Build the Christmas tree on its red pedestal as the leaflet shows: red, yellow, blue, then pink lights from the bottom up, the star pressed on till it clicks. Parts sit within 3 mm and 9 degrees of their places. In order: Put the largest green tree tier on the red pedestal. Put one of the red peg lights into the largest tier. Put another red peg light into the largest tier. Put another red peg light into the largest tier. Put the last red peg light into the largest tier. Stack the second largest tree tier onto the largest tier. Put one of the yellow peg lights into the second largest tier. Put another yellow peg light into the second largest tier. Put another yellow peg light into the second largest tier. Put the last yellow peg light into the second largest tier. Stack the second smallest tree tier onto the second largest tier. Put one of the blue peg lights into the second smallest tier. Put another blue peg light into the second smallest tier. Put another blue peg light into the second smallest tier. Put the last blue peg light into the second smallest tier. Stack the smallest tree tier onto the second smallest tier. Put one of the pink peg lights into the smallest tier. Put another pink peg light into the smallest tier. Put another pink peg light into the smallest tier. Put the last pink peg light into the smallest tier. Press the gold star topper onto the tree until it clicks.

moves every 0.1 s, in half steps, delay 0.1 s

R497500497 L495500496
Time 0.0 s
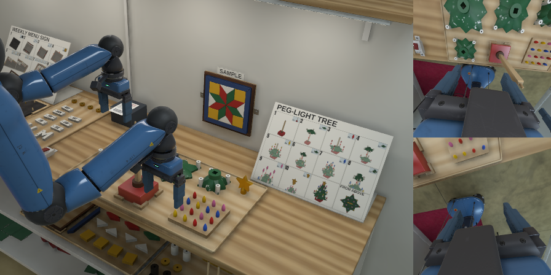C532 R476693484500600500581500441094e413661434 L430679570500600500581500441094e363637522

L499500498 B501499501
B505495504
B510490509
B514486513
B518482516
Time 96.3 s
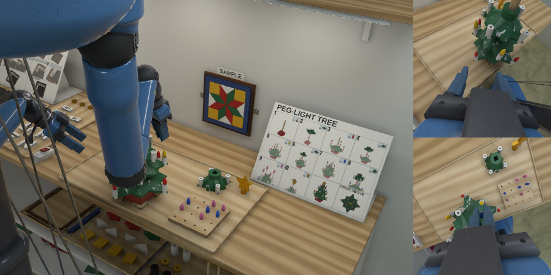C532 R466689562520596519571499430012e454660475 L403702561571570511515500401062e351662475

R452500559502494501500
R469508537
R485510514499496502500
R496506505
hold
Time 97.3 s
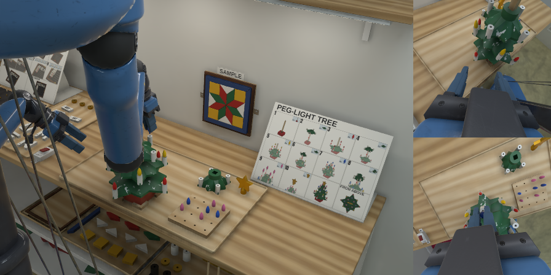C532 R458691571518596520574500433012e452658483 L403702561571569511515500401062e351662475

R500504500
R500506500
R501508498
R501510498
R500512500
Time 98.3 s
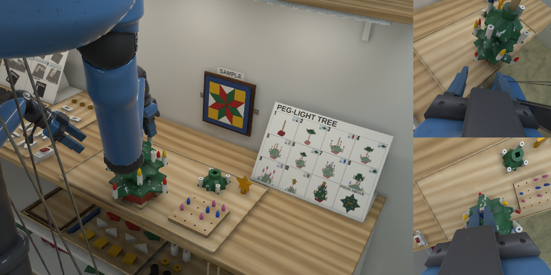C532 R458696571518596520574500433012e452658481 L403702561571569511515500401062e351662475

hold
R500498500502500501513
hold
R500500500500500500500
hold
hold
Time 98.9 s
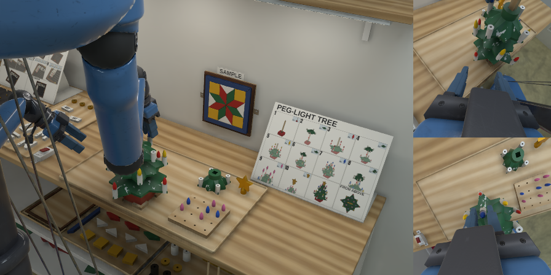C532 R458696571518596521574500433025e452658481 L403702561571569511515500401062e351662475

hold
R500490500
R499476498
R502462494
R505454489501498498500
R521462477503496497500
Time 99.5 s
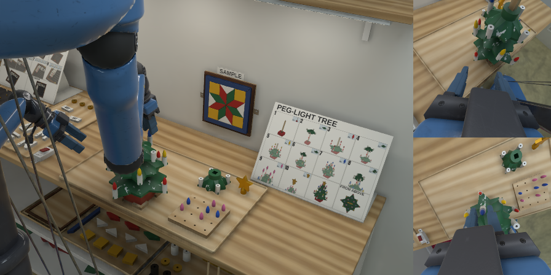C532 R459689570518596521574501433025e452658482 L403702561571569511515500401062e351662475

R548482458503494497500
R567500442503494497500
R577516437503496497500
R578526439503496497500
R576534441503496497500
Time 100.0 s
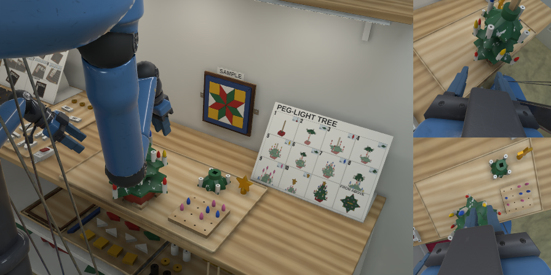C532 R474688557520595525577501437025e455662466 L403702561571569511515500401062e351662475

R574540445503496497500
R571546448503496497500
R569552449501496496500
R568558453501496496500
R565564454503496497500
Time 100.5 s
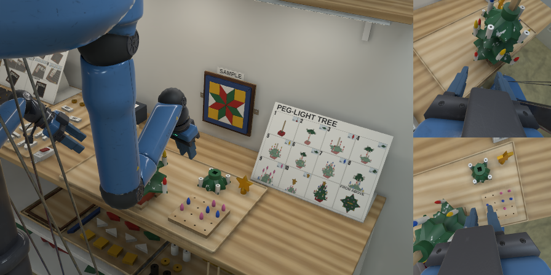C532 R495701542521594528580500440025e454663452 L403702561571569511515500401062e351662475

R562568458503496497500
R557574462503496497500
R552578465503496497500
R548582470503494497500
R543588475503494497500
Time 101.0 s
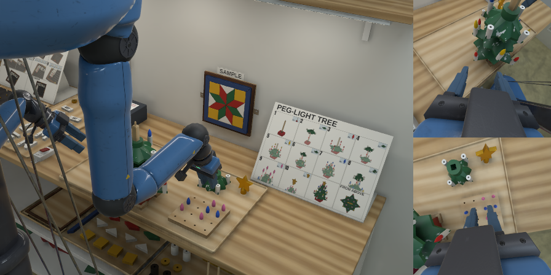C532 R511721531521592532583501444025e451663448 L403702561571569511515500401062e351662475

R533584480503496497500
R517574490
R507558498501498498500
R502536501
R499516502
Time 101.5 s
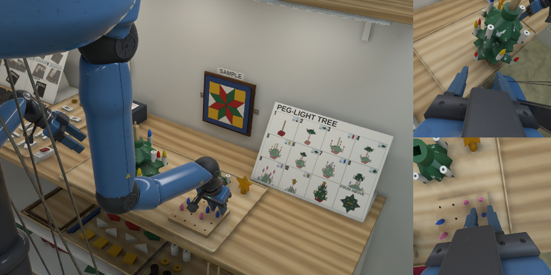C532 R517741527522591534585500447025e453663451 L403702561571570511515500401062e351662475

R498506499
hold
R500500500
hold
R500500500
R497500495
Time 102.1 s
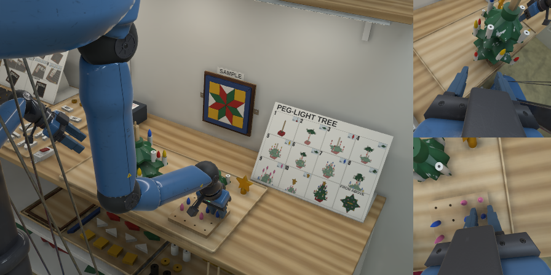C532 R517743527522591534585500447025e453663451 L403702561571569511515500401062e351662475

R498498493500500500475
hold
hold
hold
hold
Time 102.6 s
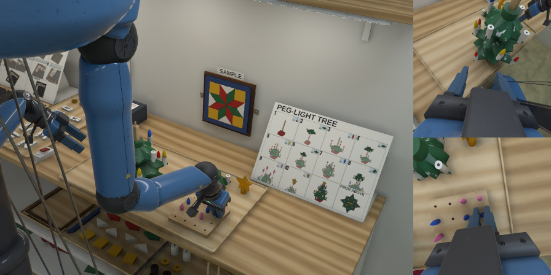C532 R517742527522591534585500447012e453663451 L403702561571569511515500401062e351662475

hold
R500494500
R500482500
R498464499
R496446501
R488430505
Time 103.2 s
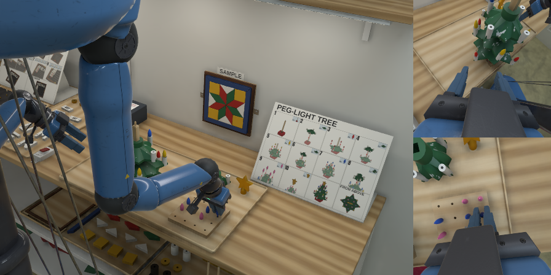C532 R516737527522591534585500447012e451663449 L403702561571569511515500401062e351662475

R476418510
R462414516
R450418521
R443424523
R438430526
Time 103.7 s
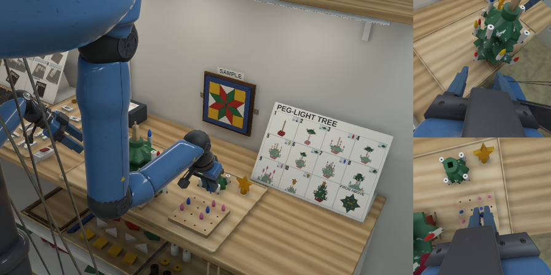C532 R507714531522591534585499447012e449663444 L403702561571569511515500401062e351662475

R431436528
R427440529
R425446530
R422450532501500502500
R418454532
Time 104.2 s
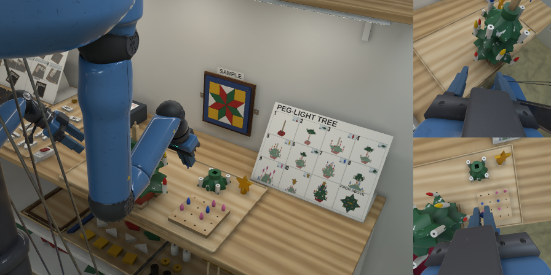C532 R487697538522591534584500446012e452663444 L403702561571569511515500401062e351662475

R415460534
R420470533
R430484527
R448498520
R471508513
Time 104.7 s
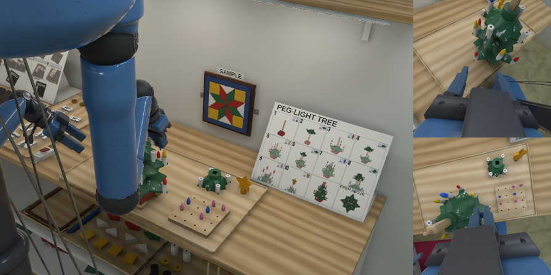C532 R466689546522591535584500446012e453663451 L403702561571570511515500401062e351662475

R490508505
R498504501
hold
hold
hold
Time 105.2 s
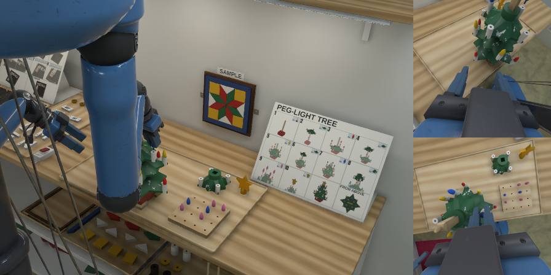C532 R464690547521591535585500447012e453663451 L403702561571569511515500401062e351662475

hold
R500502500
R501504498
R501508498
R500510500
R500512500
R500512500
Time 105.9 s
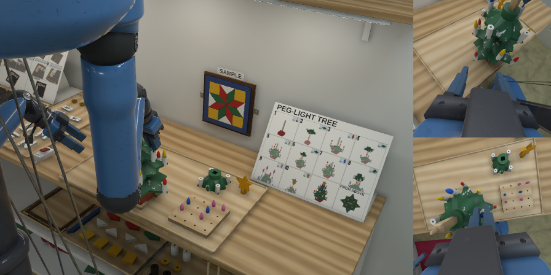C532 R464693547521591535584500447012e454663451 L403702561571569511515500401062e351662475

R500512500
R500510500
R500506500
hold
hold
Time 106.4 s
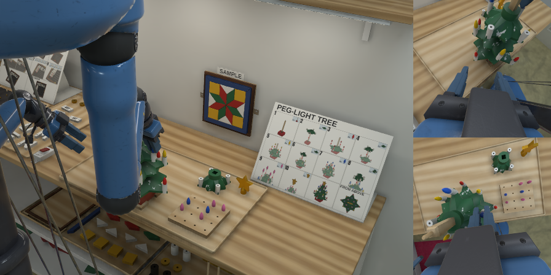C532 R464695547521591535585500447012e454663450 L403702561571569511515500401062e351662475

R500500500500500500513
hold
hold
hold
R500496500
R499482498
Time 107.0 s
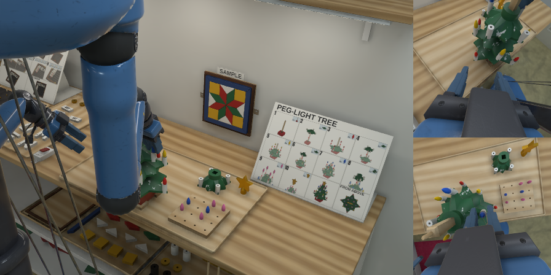C532 R464695547521591535584500447025e454663450 L403702561571569511515500401062e351662475

R497468495
R503456490
R515454486
R543476473
R571504462
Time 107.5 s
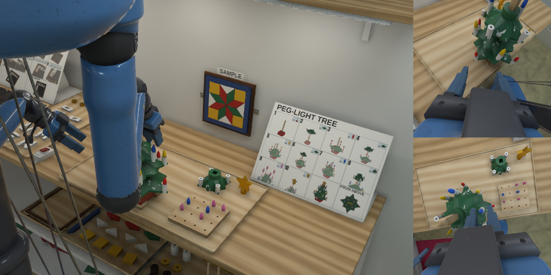C532 R466685544521591535585501447025e453663449 L403702561571569511515500401062e351662475

R585528460
R587544465
R585558473
R579568477
R571578483
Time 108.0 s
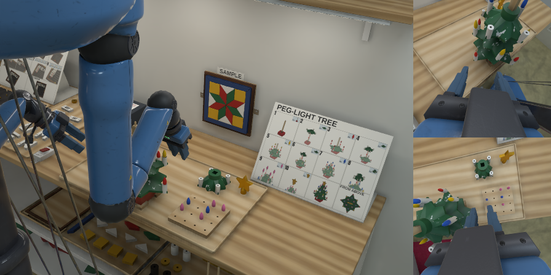C532 R490697535521591535585501447025e450663442 L403702561571569511515500401062e351662475

R564584489
R555590491
R548594493
R540598497
R532600499499500498500
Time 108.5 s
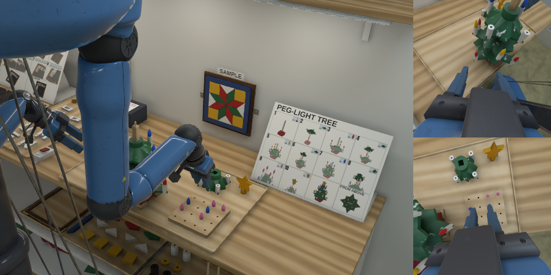C532 R506721532521591535585501447025e450663446 L403702561571569511515500401062e351662475

R516592501
R504576501
R500552500
R498528499
R498512499
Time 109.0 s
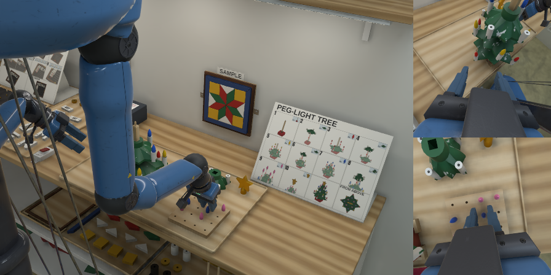C532 R509741532522591534585500447025e453663450 L403702561571570511515500401062e351662475

hold
hold
R501500498
R499500496502500501475
hold
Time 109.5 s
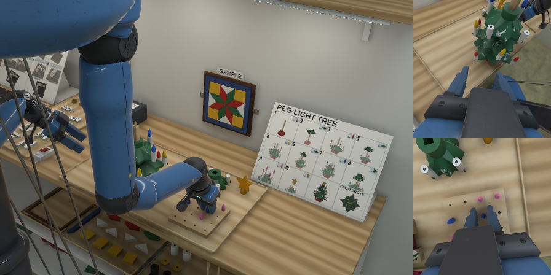C532 R509743532522591535585500447025e452663450 L403702561571569511515500401062e351662475

hold
hold
hold
hold
R500498500
R500486500
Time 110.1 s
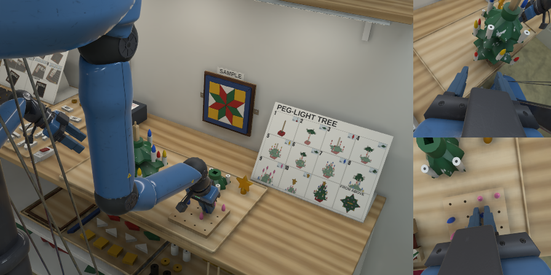C532 R509742532522591535585500447012e452663450 L403702561571569511515500401062e351662475

R500472500
R496452499
R492432500500498500500
R479418502500494500500
R462414503498494499500
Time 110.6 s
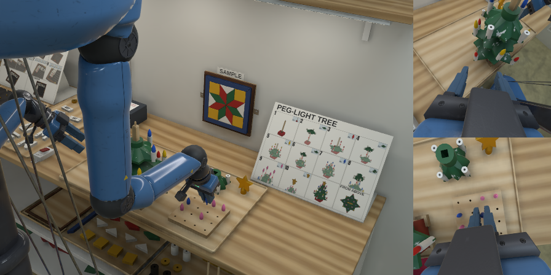C532 R506727532521591535586500448012e449663445 L403702561571569511515500401062e351662475

R448414506500494500500
R440420506500494500500
R436426506
R431430507499496502500
R425434507499494502500
